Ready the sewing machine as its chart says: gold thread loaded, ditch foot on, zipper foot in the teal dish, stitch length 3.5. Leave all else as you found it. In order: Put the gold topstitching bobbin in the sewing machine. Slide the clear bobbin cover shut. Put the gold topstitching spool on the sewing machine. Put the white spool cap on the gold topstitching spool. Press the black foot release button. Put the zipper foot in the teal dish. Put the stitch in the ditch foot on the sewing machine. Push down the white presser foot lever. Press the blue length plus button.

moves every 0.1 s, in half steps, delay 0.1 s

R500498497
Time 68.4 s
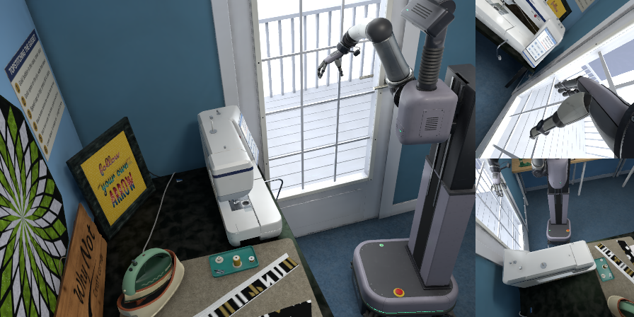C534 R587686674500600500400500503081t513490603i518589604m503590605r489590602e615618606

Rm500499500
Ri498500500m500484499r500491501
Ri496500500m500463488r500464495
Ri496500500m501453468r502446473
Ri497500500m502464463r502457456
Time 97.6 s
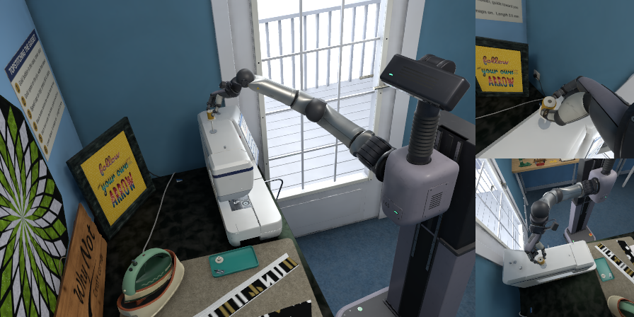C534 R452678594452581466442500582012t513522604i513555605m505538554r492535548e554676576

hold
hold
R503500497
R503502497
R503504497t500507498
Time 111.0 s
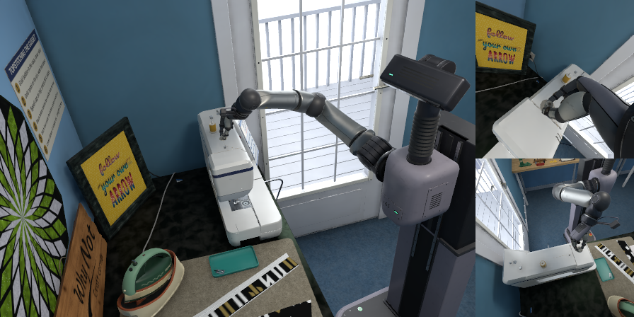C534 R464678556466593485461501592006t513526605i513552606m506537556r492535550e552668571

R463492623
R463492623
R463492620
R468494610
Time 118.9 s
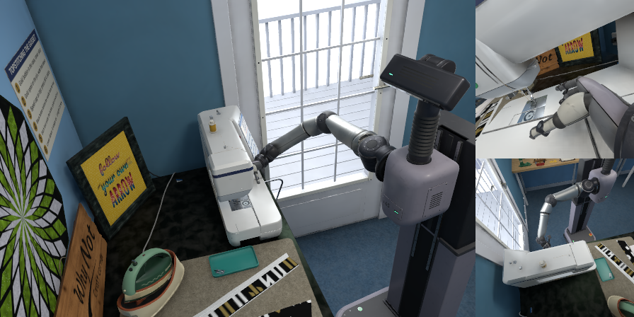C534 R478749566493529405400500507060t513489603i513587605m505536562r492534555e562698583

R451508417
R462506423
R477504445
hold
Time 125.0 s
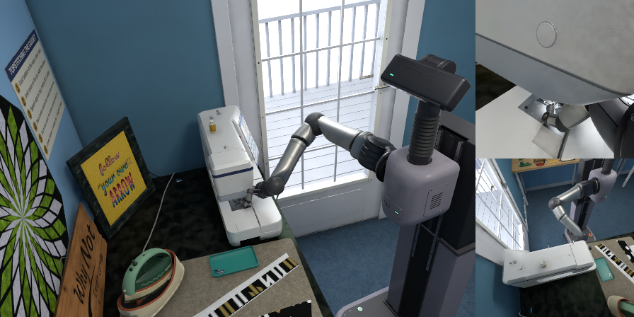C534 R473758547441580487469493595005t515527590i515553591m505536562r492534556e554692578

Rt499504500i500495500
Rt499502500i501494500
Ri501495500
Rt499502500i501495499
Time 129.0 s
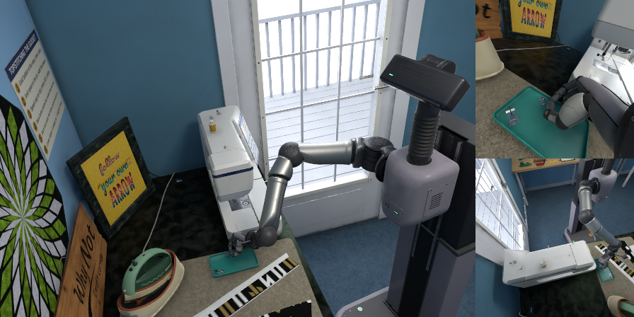C534 R463767491446583486469496595000t516531590i516545592m505537554r492536548e524693530

R503502500m500500503r500499502
R503524500
R503546500e499534490
R504552499
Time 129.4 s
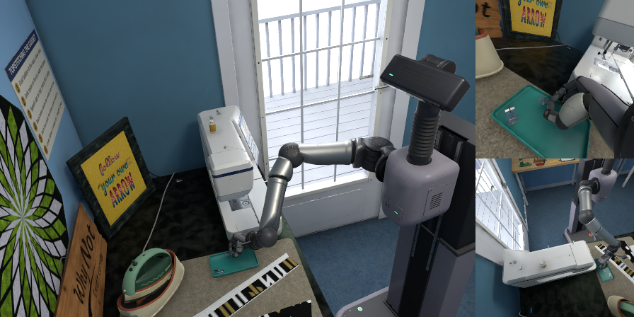C534 R463771492446583486469496595000t516531591i516545592m506537557r492535550e524695530

R503544497
R501526499
hold
hold
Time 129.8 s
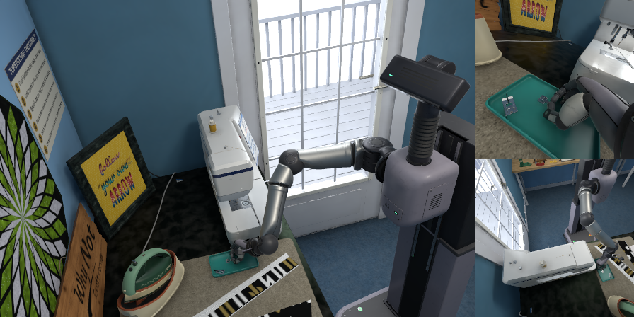C534 R463776492446583486469496595000t516531591i516545592m506537557r492535550e524699528

hold
Rt500502499i500499499
Rt499500500i500499500
Rt500498500i500502500
Rt500497500i500503500
R501498499t500495500i499505500
Rt500494501i499507500m500500501r500500501
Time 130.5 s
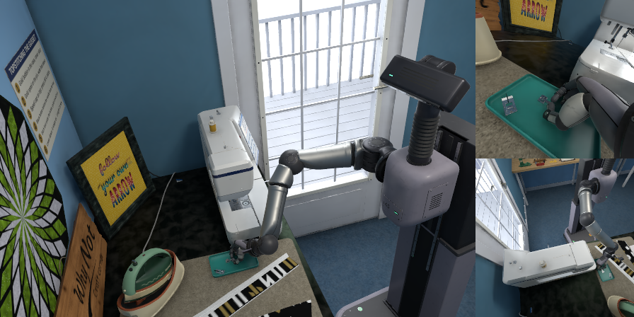C534 R463777492446583486469496595001t516529590i516548592m506537557r492535550e524699528

Rt499494501i499505500m500499503r500499503
Rm500499503r500499504
Rt498497500m500500504r500499504
hold
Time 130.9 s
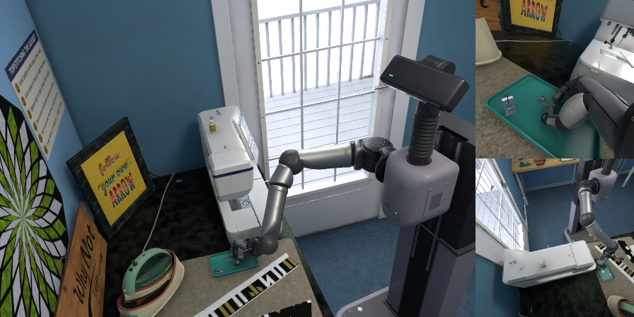C534 R463776492446583486469496595008t516524591i515553592m506536560r492534554e524699528

R503486497t498498500r500500502
R504466496t498499500
R506446495t499501500m500500501
R507438493t500504500
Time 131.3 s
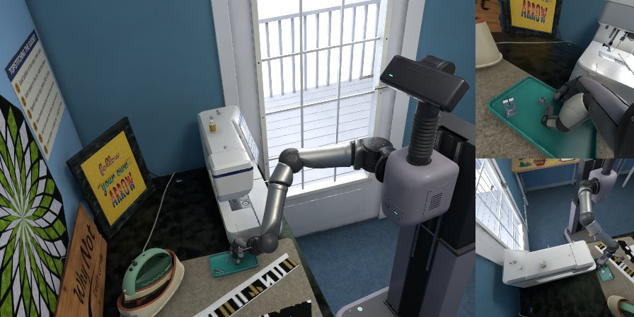C534 R463772491446583485469496595010t514523591i515553592m506537562r492534555e524696529

R507448493t501504500
R505468493
hold
hold
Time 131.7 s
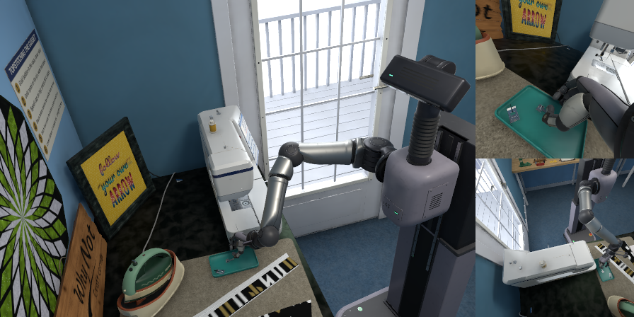C534 R464766490446583486469496595006t514526591i515553592m506537562r492534555e525692531

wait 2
Rt500498503i499503505
Rt500488511i498515512
Rt499474514i497528512
Rt500471510i499528507
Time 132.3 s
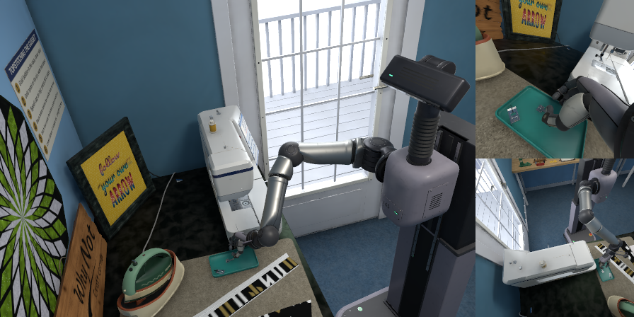C534 R464766490446583486469496595017t515520598i513563602m506537562r492534555e525692530

Rt499475502i501521500
Rt499486498
hold
Rt499497499
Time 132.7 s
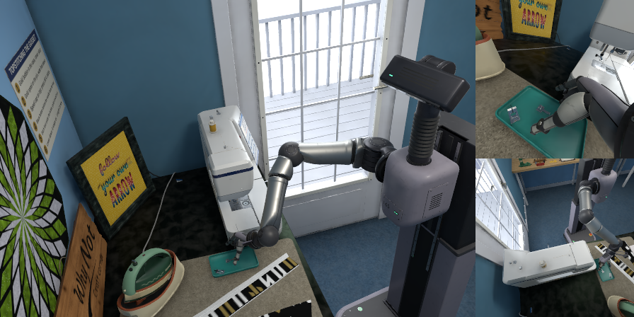C534 R464766490446583486469496595059t513491604i513588604m506537562r492534555e525692530

hold
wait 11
R499496496505478490500t500507501i499496501
R495496491509456481500t500516501i499488501
R493494490514442474500t500516501i500488501
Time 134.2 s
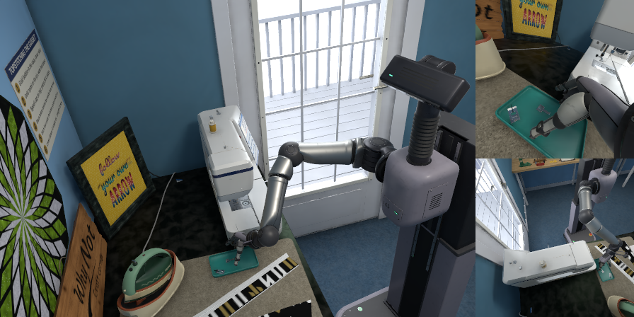C534 R464765490449585483463496593055t513493604i513585605m506537562r492534555e525691532

R492494488515436472500t500513500i500491499
R492494488515436472500t500513500i500491499
R491494487517436474500t500514500i500489500
R492494485519436477500t500513500i500487500
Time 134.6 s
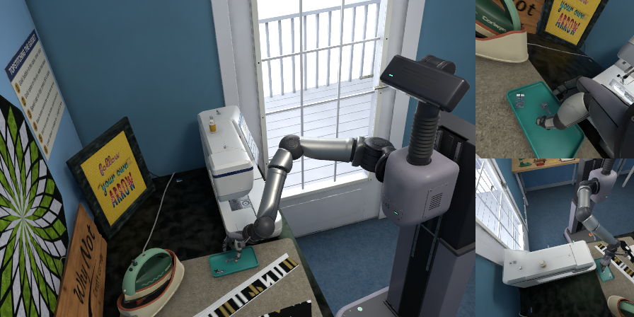C534 R463765488472593477431497572030t513511604i513571605m506537562r492534555e526687537

R492494485523436481500t500509500i500488500
R494496484526434487500t500509500i500488500e501494504
R494496484529434490500t500501500i500497500
R494498484529436490500t500506498i501493498m500500498r500500498
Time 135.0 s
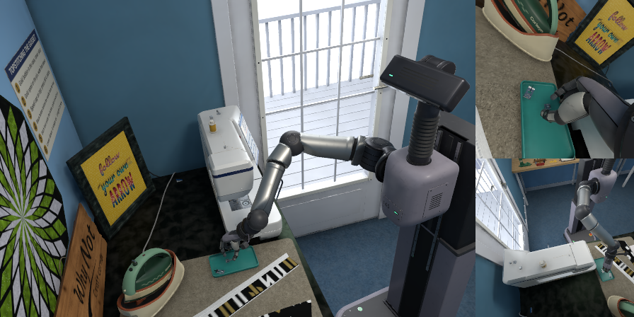C534 R462765485491598483408498540010t513524605i513556605m506537562r492534555e526685537

R495496483530436491500t500501500i500498500m499500500r500500501
R497496481530436494500t500503499i500495499r500500499
R497496481531436499500t501505499i501493499m500500498r500500498
R498496483531436504500t500499500i500501500m500500501r500500501
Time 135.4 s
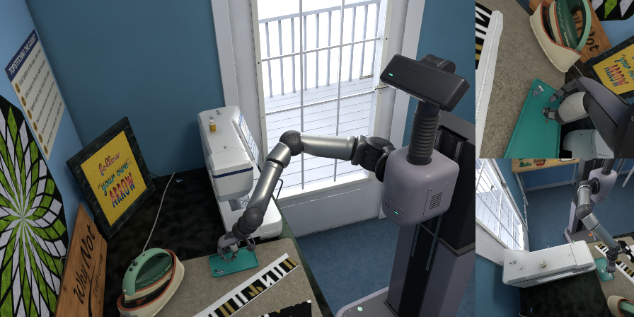C534 R461765483499600500400499502005t513526604i513552605m505537562r492534555e526683535

R498496483531436507500t500502500i500499500m501500500r500500501
R499496484531436510500t499499501i499503501m500500502
R499496484529436511500t500501500i500499500m500499500
R499498484529436511500t500505499i501494499m500500498r500500498e500494494
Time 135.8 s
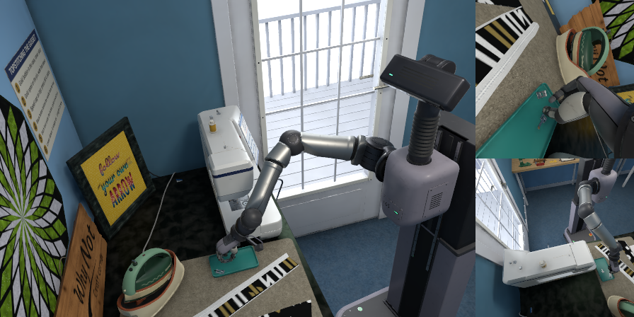C534 R460765481491598517407498463004t513528604i513551605m505537562r492534555e526681532

R501498486528436513500t500499501i500501501m499500500r500500501
R501500486526436517500t500498501m500500501r500500501
R502498485525436521500i499504501r500500501
R503498486525436521500
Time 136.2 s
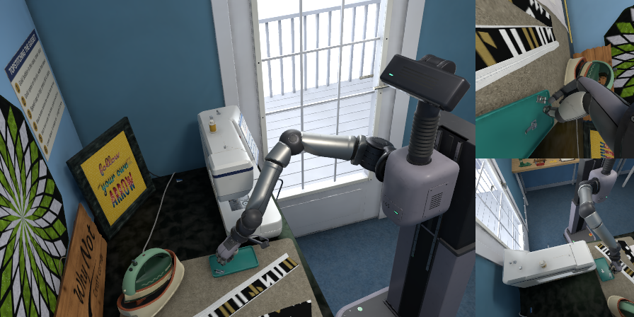C534 R459764479474593526428499430003t513528605i513551606m505536562r492534556e526680532

R503498486523436522500
R502500487523436522500e501498504
R502500490522438521500e501500507
R502500493515458513500e501500504
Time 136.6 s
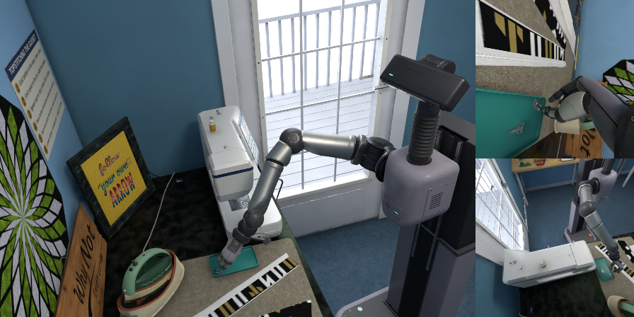C534 R459764476452584524460504408004t513527605i513552606m505536563r492534556e526680532

R502498496508478506500
hold
hold
hold
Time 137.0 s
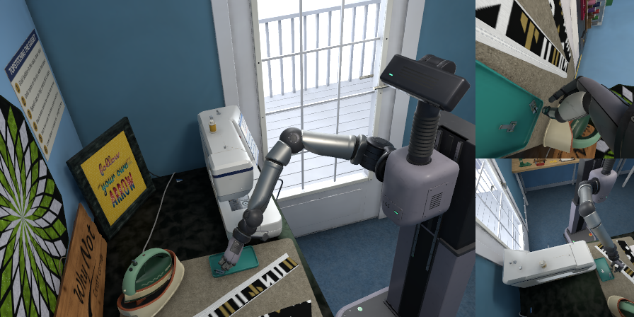C534 R458764476445581521474507404004t513527605i513552606m505536563r492534556e526679532

R487510509
R474524516500502500500
R467534520500504500500
R469534520
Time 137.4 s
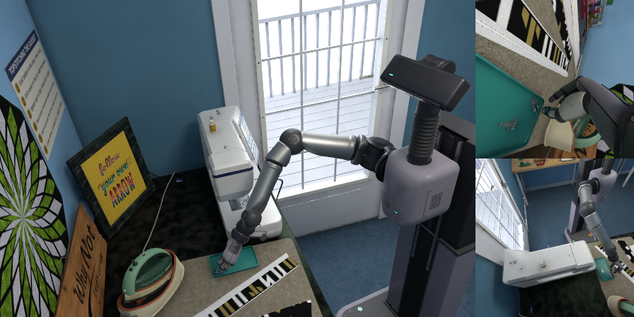C534 R455767478445581521473507404004t513527605i513552606m505536563r492534556e525682530

R480530513
R491524508
R499514501
R501506501
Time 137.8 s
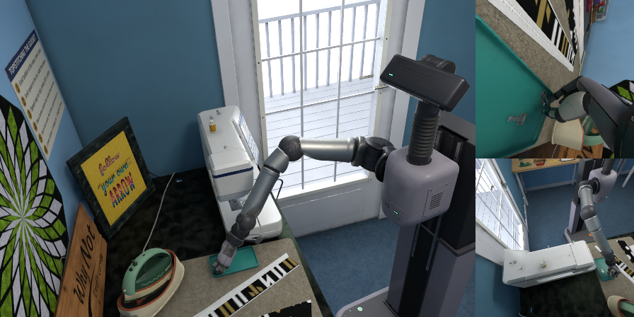C534 R452772480446581522472507404004t513527605i513551605m505536563r492534556e525686529

R504502507
R506502513
R508502520
R508502520
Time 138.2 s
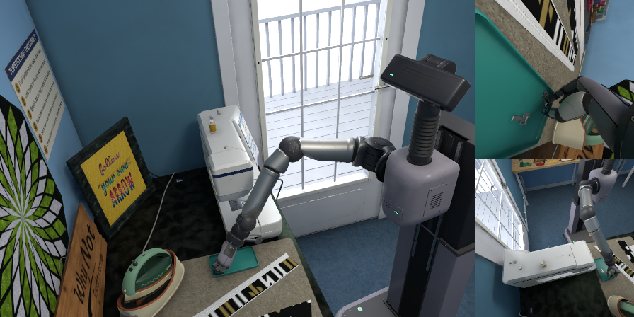C534 R452772481445581521472507404005t513527605i513553606m505536563r492534556e525687531

R506502516
hold
hold
Ri501498499
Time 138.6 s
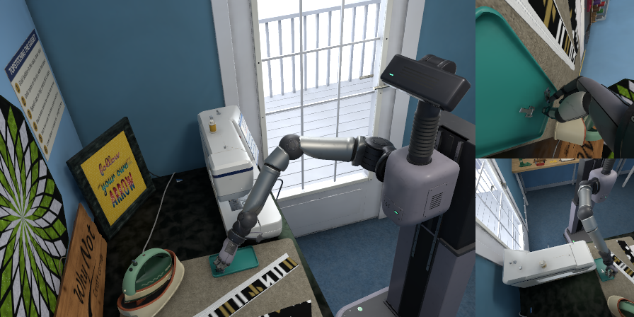C534 R453772483445581521472507404005t513527605i513553606m505536563r492534556e525687533

hold
R501500501i501497499
R503490500
R504478499
R515468487
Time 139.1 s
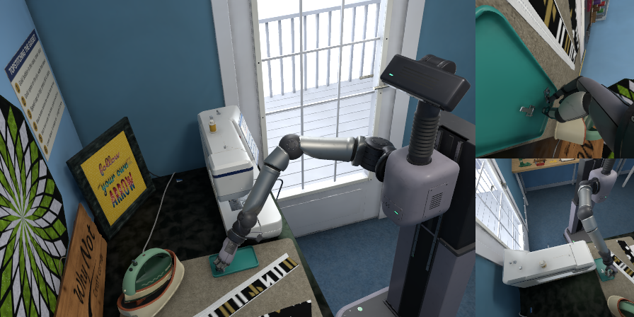C534 R453772484445581522472507404004t513527605i514551605m505536563r492534556e525685533

R527464476i500501501
R534464472i499501501e505478512
R532468473e505482512
R523478481e504490510
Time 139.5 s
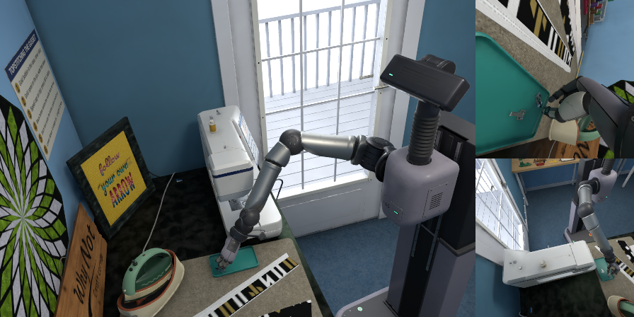C534 R457766480445581522472507404005t513527605i513552606m505536563r492534556e526681535

Re503492503
hold
hold
hold
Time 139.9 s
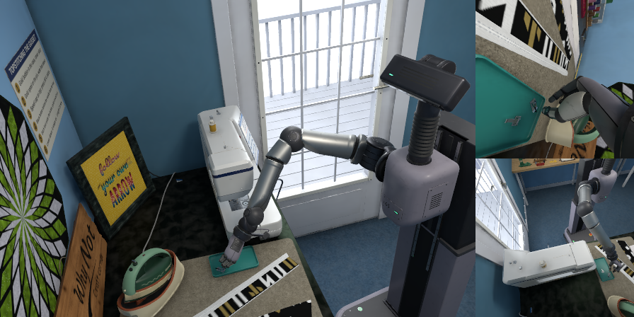C534 R459764478445581522472507404005t513527605i513551606m505536563r492534556e527680535

R487510506500506500500
R472524514500514500500
R467534517500516500500
R471534516501516501500
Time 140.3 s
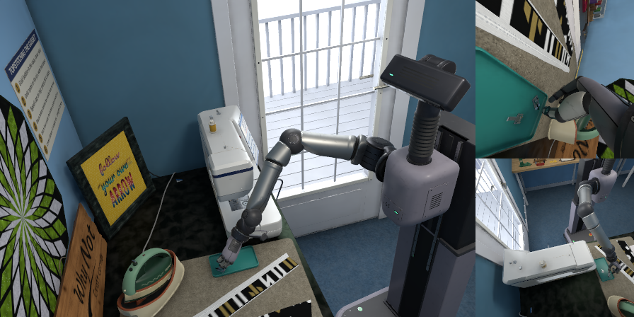C534 R455768480447581525466507406005t513527605i513551606m505536563r492534556e526683533

R481530512
R491524505
R499514501
R501506501
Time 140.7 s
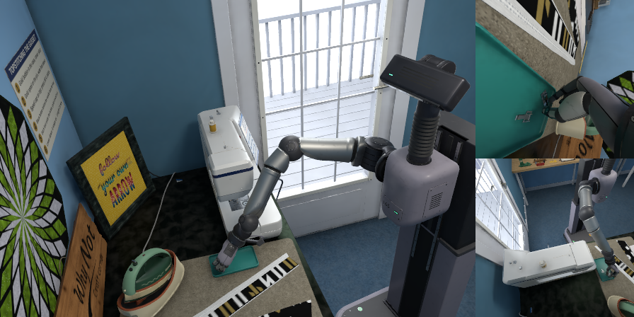C534 R452772482448581528462507408004t513527605i513551606m505536563r492534556e525687531

R505502506i500501500
R508502515
R509502519500500500500
R510502520i500500499
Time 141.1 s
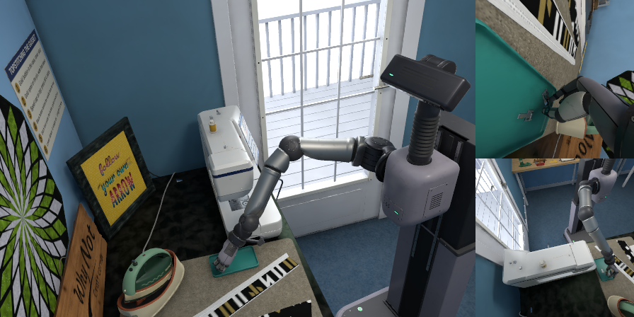C534 R453772483447581527462507408005t513527605i513553606m505536563r492534556e525687533

R508502515i500499499
hold
hold
Ri500498500
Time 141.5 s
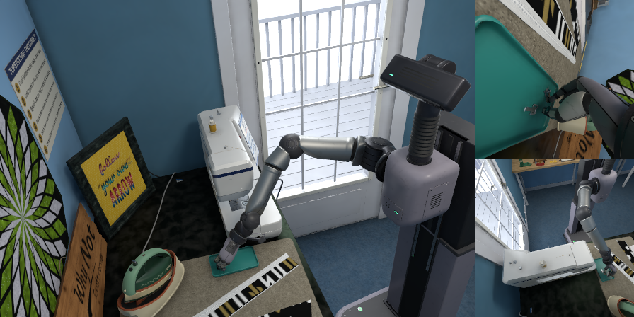C534 R454772485447581527462507408005t513527605i513553605m505536563r492534556e526687535

hold
R504500502
R504490502
R506480500500500500500
R516468491491500502500i501498500
R528464483484500506500i500499500
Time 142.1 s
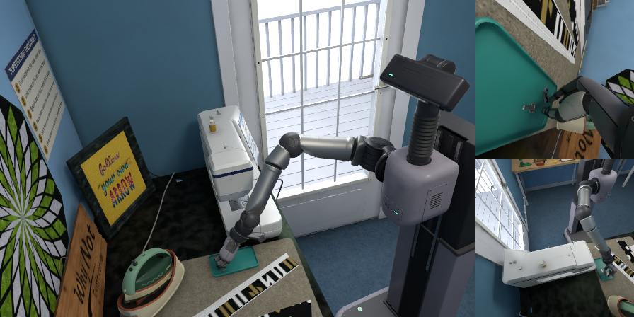C534 R455770485447581526462506408004t513527605i513551605m505536563r492534556e526686537

R534464477481500509500i500501500
R532468479481500509500
R522476485487500506500
hold
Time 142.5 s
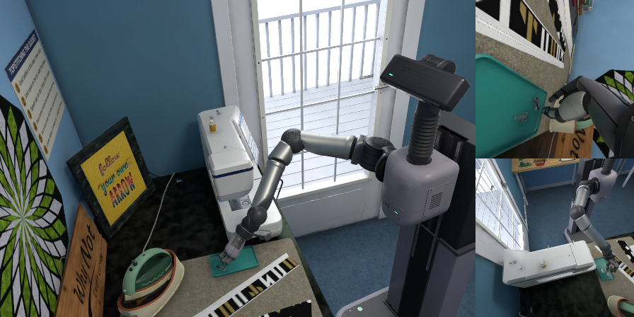C534 R460765482444581518462494408005t513527605i513552605m505536563r492534556e529688546

hold
R501498499
hold
R499500499
R483510496500506500500
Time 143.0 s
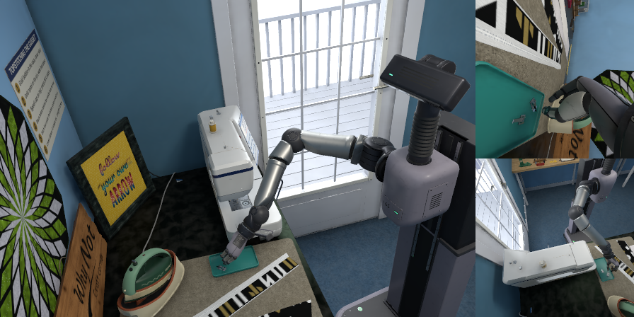C534 R460764481443581517462493408005t513527605i513552605m505536563r492534556e529688546

R466524496500510500500
R458532492500512500500
R459532494500512500500e485532463
R473528495
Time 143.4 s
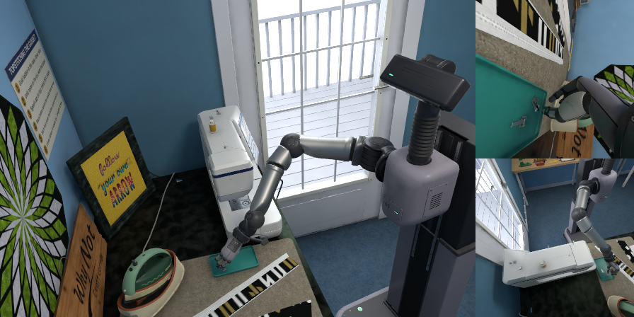C534 R453769481445581521456493410005t513527605i513552605m505536563r492534556e527692540

R487522498
R497514500
R501506499
R498500491
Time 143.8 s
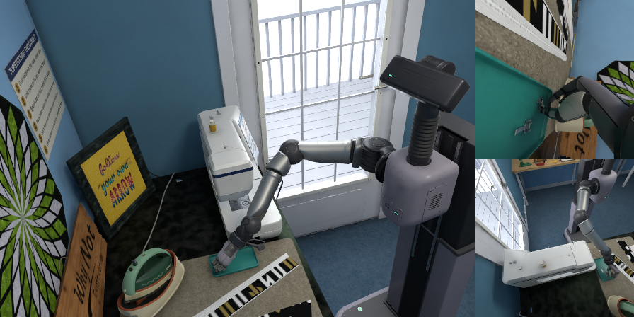C534 R451772480445581521455493411005t512527605i513552605m505536563r492534556e526695538

R495500486
R492500480
R492500480
R495500486
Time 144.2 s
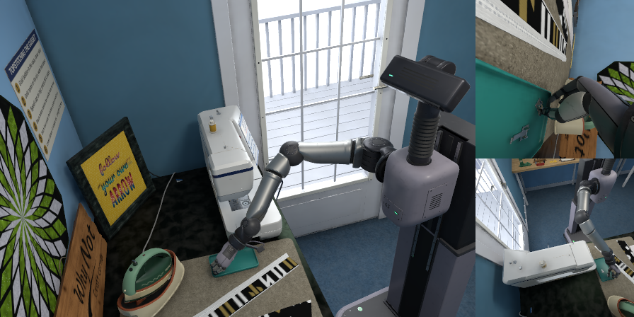C534 R450772478445581521455493411006t512526605i513552605m505536563r492534556e525695535

Rt502501499
hold
Rt502502499
Rt502501500
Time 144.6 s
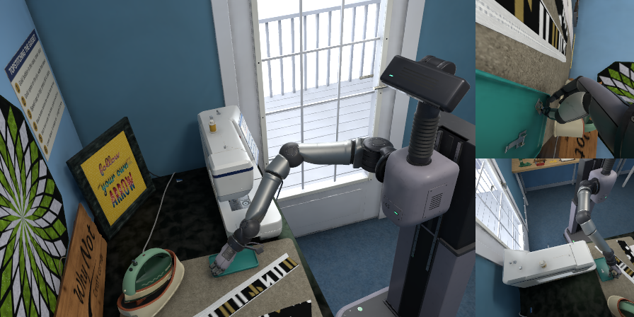C534 R450772477445581521455493411004t512527604i513551605m505536563r492534556e525695534

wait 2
R500492497i499501501
R501480499
R499474501493504490500
R500478508484512471500t499500500
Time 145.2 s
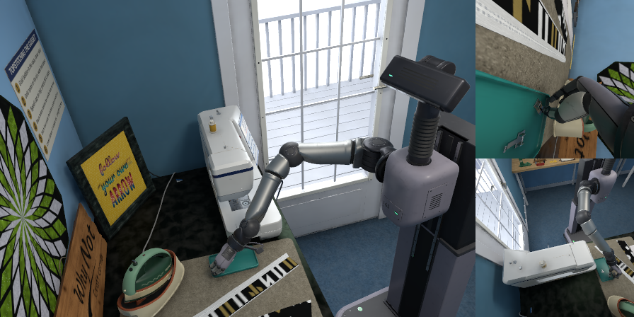C534 R450771477445581521455493411004t514527604i513552606m505536563r492534556e525693534

R500484508479514462500i500499499
R498488507479514465500
R495488507481512474500
R491482511484512479500e508450390
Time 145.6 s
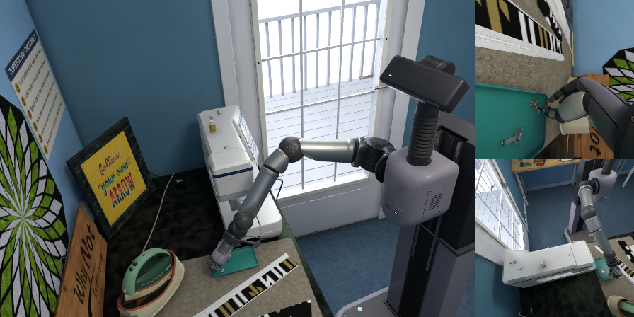C534 R450770478464592515447493415004t513527604i513551605m505536563r492534556e525682522

R488478514483512478500
R489478515477516469500
R491482517472518458500
R494486517471520451500
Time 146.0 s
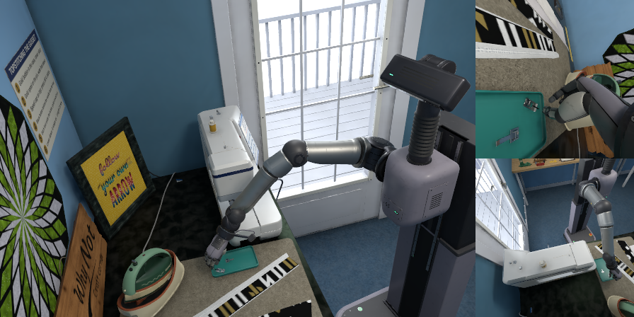C534 R449767480480598505440492421004t513527604i513551605m505536563r492534556e526680508

R495486518468520448500
R495488518468520448500
R496488517471518453500
R499492511482512468500
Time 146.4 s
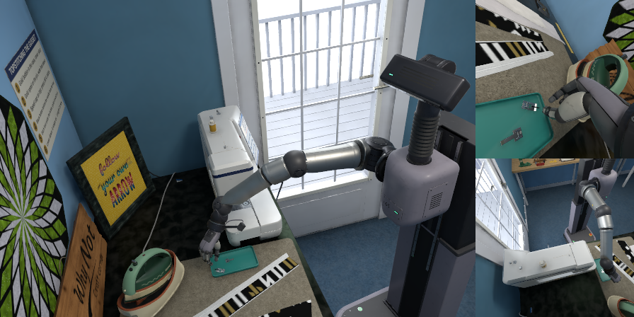C534 R448764482511599487429498429004t513527604i513551605m505536563r492534556e525692510

hold
R503496500
hold
hold
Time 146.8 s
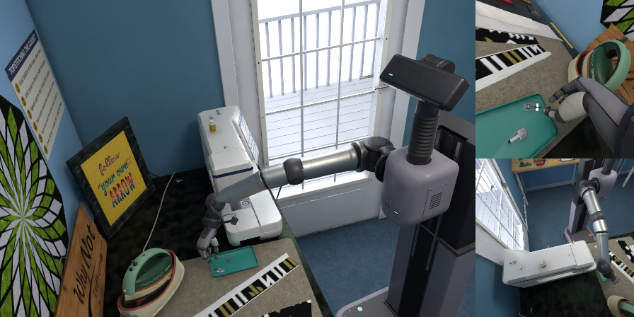C534 R448764483520596481427502432004t513527604i513551605m505536563r492534556e524697512

hold
R510498493511488517500
R522498485523476534500
R532496479533468545500
